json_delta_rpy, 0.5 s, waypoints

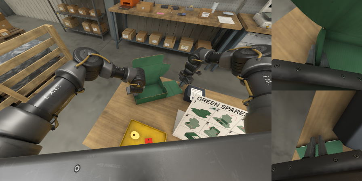R 585 -436 19, 0 -1 -100, -98 -18 0, 9. L 548 -25 30, 48 7 -88, 17 -99 1, 9. Base. Head -5 55. Camera 116 -8 651, 57 -5 -82, -9 -100 0

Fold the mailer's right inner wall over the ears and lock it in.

{"right": {"position": {"x": 6.4, "y": 2.3, "z": -3.2}, "rotation": {"roll": 0.0, "pitch": 0.2, "yaw": 0.0}, "grip": 0.09}, "left": {"position": {"x": 4.5, "y": 7.4, "z": -17.3}, "rotation": {"roll": 1.0, "pitch": -1.0, "yaw": 0.5}, "grip": 0.06}, "head": {"pan": 0.1, "tilt": 0.0}}
